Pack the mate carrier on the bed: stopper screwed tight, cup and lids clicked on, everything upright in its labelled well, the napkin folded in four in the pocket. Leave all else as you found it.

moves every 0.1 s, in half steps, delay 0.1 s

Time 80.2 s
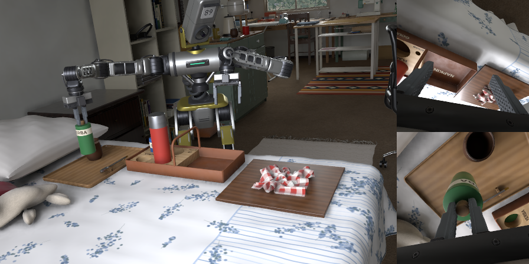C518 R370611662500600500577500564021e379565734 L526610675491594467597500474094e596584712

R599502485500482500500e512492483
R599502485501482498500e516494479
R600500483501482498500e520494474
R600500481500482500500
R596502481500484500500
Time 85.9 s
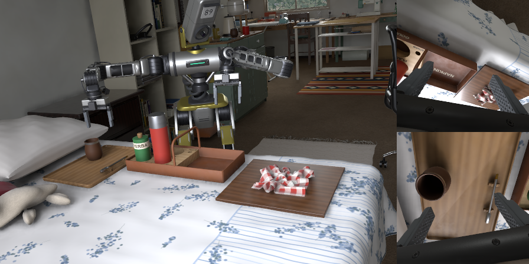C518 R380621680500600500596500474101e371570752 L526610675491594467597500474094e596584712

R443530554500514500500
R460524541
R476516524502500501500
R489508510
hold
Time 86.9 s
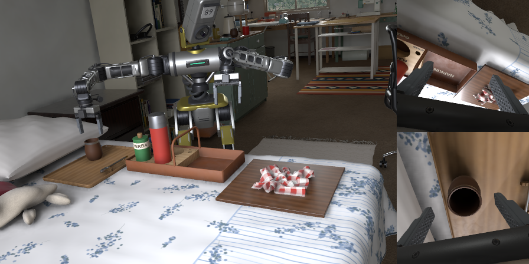C518 R366633690500600500592500460101e368573762 L526610675491594467597500474094e596584712

R496558494
R497554497
R501546498
R500538500e500500491
R500522500e499498493
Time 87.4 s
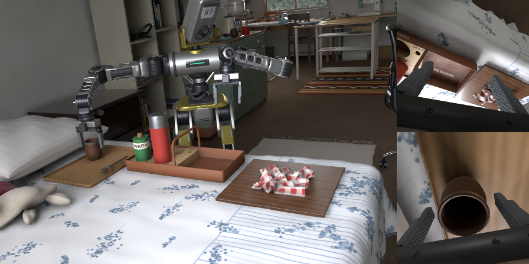C518 R366649688500600500592500460101e369575758 L526610675491594467597500474094e596584712

R500506500e499498497
hold
hold
R500500500500500500494
hold
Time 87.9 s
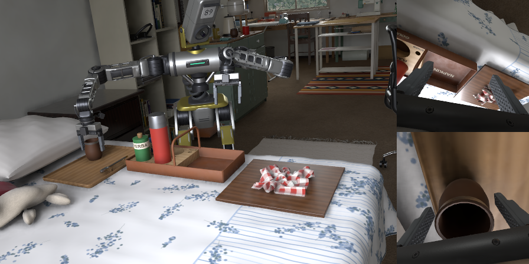C518 R365651689500600500592500460101e369575757 L526610675491594467597500474094e596584712

hold
R500500500500500500494
hold
R500500500500500500494
hold
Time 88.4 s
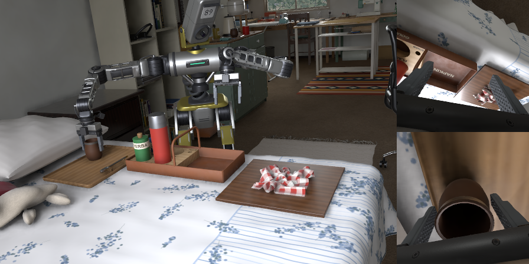C518 R365651689500600500592500460083e369575757 L526610675491594467597500474094e596584712

R500500500500500500494
hold
R500500500500500500494
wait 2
R500496500
R503472497
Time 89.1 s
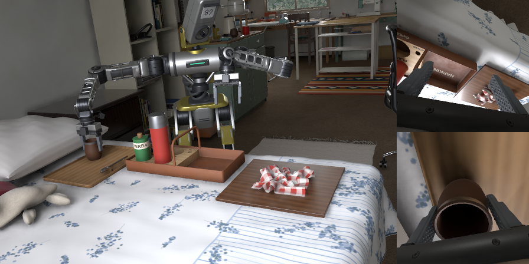C518 R366651689500600500592500460077e369575757 L526610675491594467597500474094e596584712

R511444494
R527424494500502500500
R545418492
R568430491500504500500
R587448491500504500500
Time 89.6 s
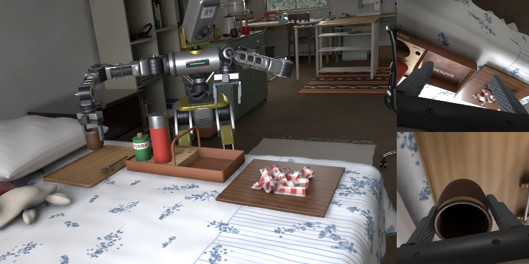C518 R371636687500600500591500460077e369573759 L526610675491594467597500474094e596584712

R596460490500504500500
R600466492501506498500
R600470492501506498500e512480464
R600470492500504500500e513480456
R602470488500504500500e518480449
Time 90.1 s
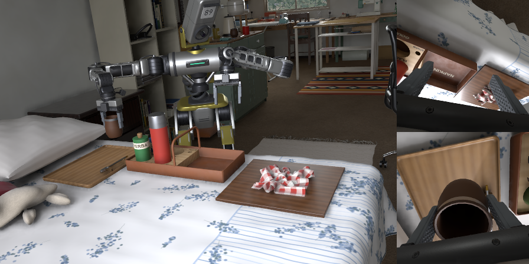C518 R398625685500600500589500455077e371570752 L526610675491594467597500474094e596584712

R602474487501506498500
R599476479
R596482471
R595490459500502500500
R592494451
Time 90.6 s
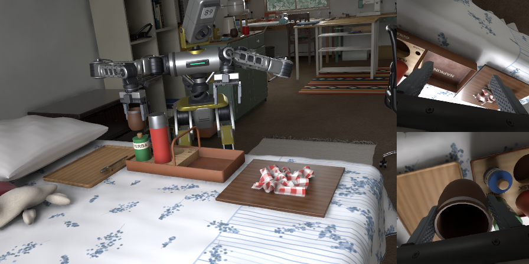C518 R425618680500600500588501452077e379565735 L526610675491594467597500474094e596584712

R590496446e564486426
R589498443e570484431
R589500443
R586504444
R571524453
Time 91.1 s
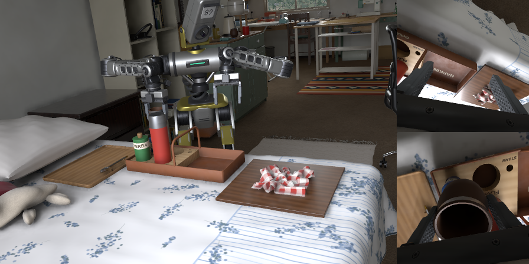C518 R453617664499600501587501451077e403561711 L526610675491594467597500474094e596584712

R553546465
R526566481
R507578494498500499500
R498570499e498526499
R497552501
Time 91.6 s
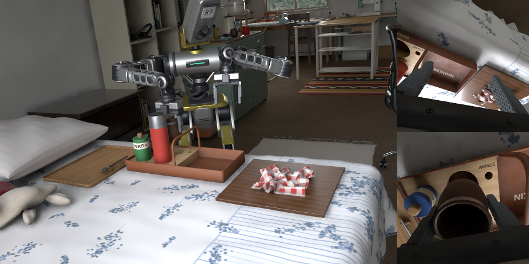C518 R463631658500600500587500451077e410568706 L526610675491594467597500474094e596584712

R499526502
hold
hold
hold
R501514498
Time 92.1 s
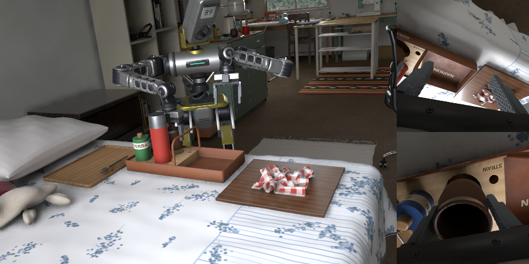C518 R463638658500600500587500451077e410571705 L526610675491594467597500474094e596584712

R501530498
R500540500
R499544502
R500542500
R500534500
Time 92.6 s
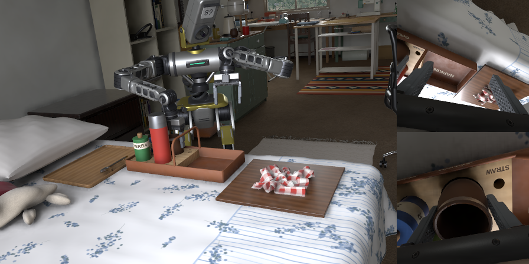C518 R463649658500600500587500451077e411576705 L526610675491594467597500474094e596584712

R500516500
R500504500
hold
hold
R500502500500500500511
hold
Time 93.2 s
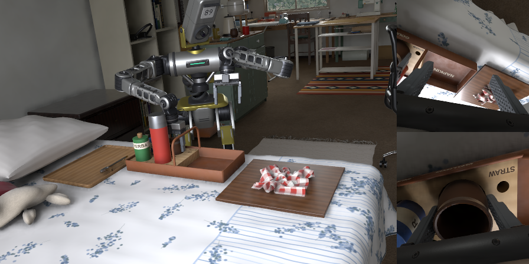C518 R463651658500600500587500451080e412578705 L526610675491594467597500474094e596584712

hold
hold
R500486500
R500460500
R500432500e490464502
R500412500e491454505
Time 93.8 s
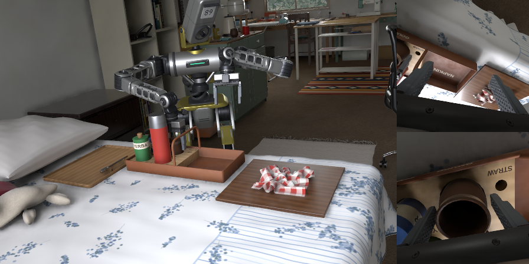C518 R463645658500600500587500451088e411574705 L526610675491594467597500474094e596584712

R489406506497500501500e482450512
R469414515494500504500e466454522
R447436527488500508500e444462538
R425466536482500512500
R411490543479500513500
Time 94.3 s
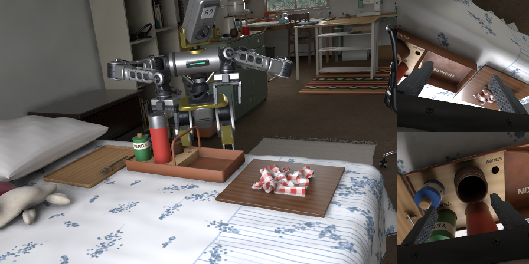C518 R454624662496600492587500451088e398563713 L526610675491594467597500474094e596584712

R408496544476500514500
R407500542476500515500
R406508539476500515500
R406522528474500515500
R409538517470500517500e452522577
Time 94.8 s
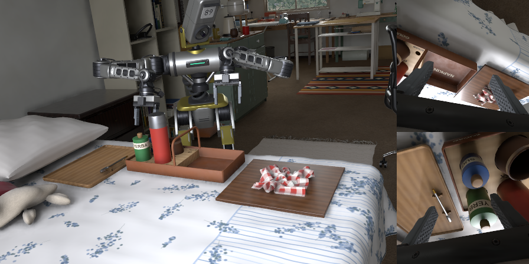C518 R431624672484594471587500451088e381564730 L526610675491594467597500474094e596584712

R417552505470500519500
R424562493470500517500
R438560488474500515500
R455546489479498513500
R473528492488498508500
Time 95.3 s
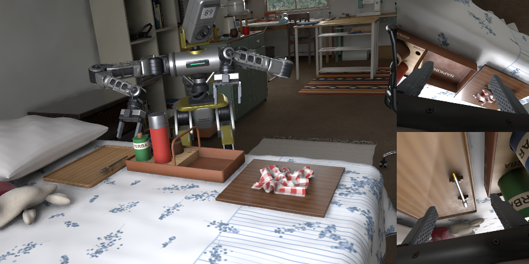C518 R409638673471579447587500451088e372572747 L526610675491594467597500474094e596584712

hold
hold
hold
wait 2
R501500498
hold
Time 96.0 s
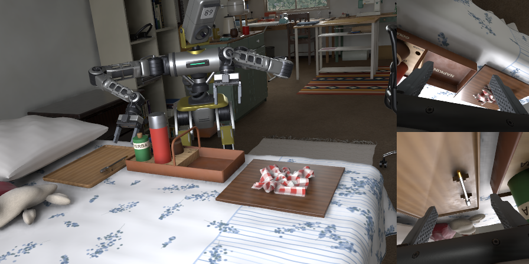C518 R406641672469576442588500452088e372574748 L526610675491594467597500474094e596584712

hold
hold
R494516489499502502460
R489534475499502502460
R486548467500502500460
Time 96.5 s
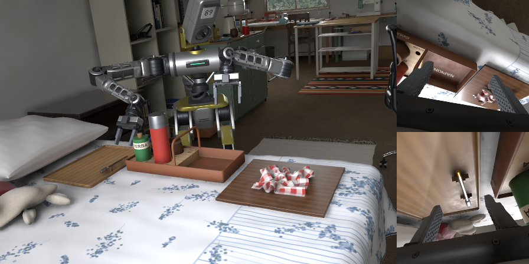C518 R405644670468575442587500452055e372574747 L526610675491594467597500474094e596584712

R485552465500502500478
R486548467
R487538475e514508473
R489530480
R490524483
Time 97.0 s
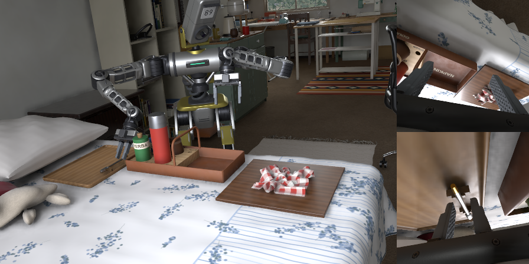C518 R401656662467575443587501451026e376578738 L526610675491594467597500474094e596584712

R493516490
hold
hold
hold
hold
R507482510
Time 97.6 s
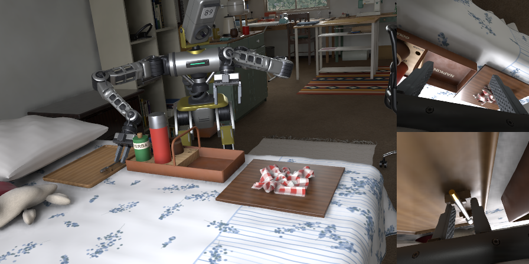C518 R400659660467575443587500451026e377579736 L526610675491594467597500474094e596584712

R513466521
R517464531
R516478533
R507504514
R496526494
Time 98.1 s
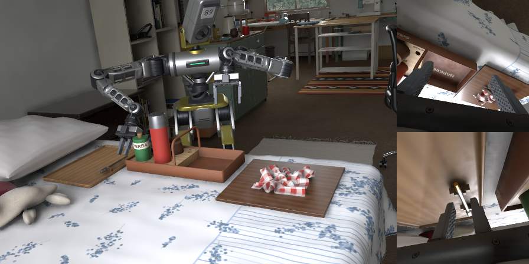C518 R403652666467575443587500451026e375577741 L526610675491594467597500474094e596584712

R491534485
R489528484e510506483
R493516490e504498491
R492518494
hold
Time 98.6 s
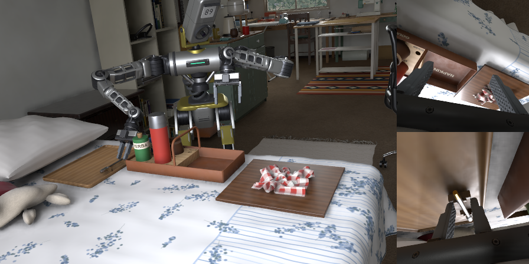C518 R402657664467575442587500451026e376578738 L526610675491594467597500474094e596584712

hold
R495518498503502499474
hold
hold
hold
R496502498
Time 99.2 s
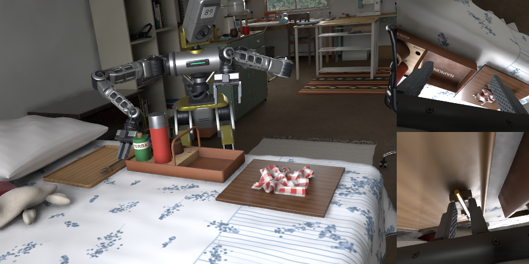C518 R402657663467575442587500450021e376578738 L526610675491594467597500474094e596584712

R496476498502498501500
R497438501504490506500
R502406505508478517500
R505396509512464527500
R507388510516450533500e486466542
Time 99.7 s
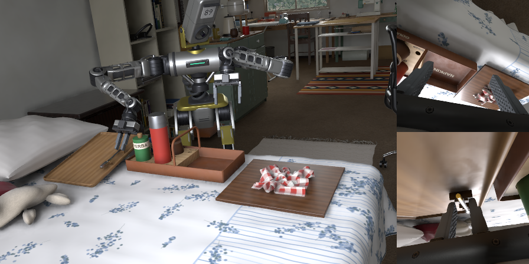C518 R402643664468575442592509461021e374574743 L526610675491594467597500474094e596584712

R507392510518444539500e488468536 Le500498500
R509414504517444540500
R506456501511464525500
hold
hold
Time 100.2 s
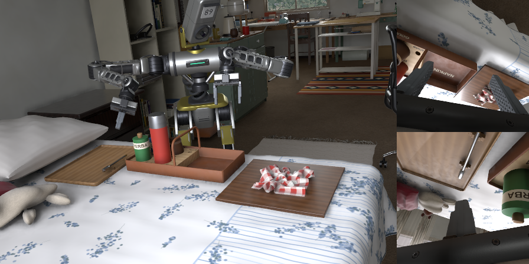C518 R404621666472574439593538503000e371568751 L526610675491594467597500474094e596584712

R500500500
hold
hold
hold
hold
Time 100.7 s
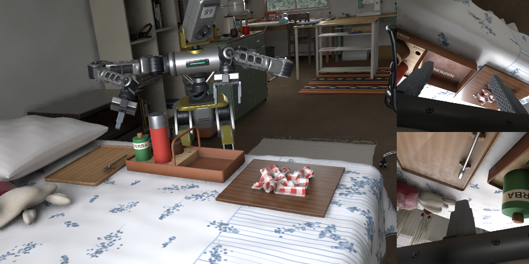C518 R404621666472574439593538503000e371568751 L526610675491594467597500474094e596584712

R501516507497508492526
R502532516494520484500
R501546522491528476500
R501556527489534471500
R502560529487536470500
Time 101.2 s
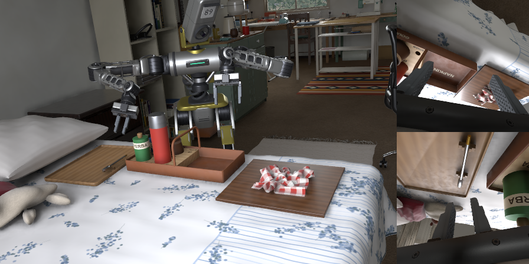C518 R404629669472575440596524486026e370570753 L526610675491594467597500474094e596584712

R503556528487534470500
R501544522489528475500
R502532516492520483500
R501516507497510492500
R501504503
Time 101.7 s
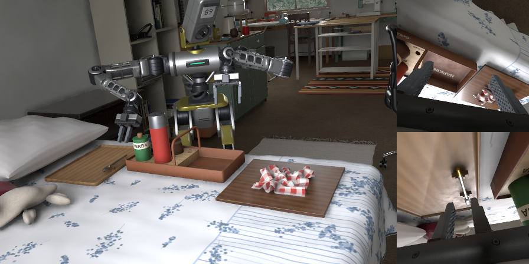C518 R404641675473575440592501460026e370574755 L526610675491594467597500474094e596584712

hold
hold
R495518487
R491536476
R488548468500502500500
R485552465e512502457
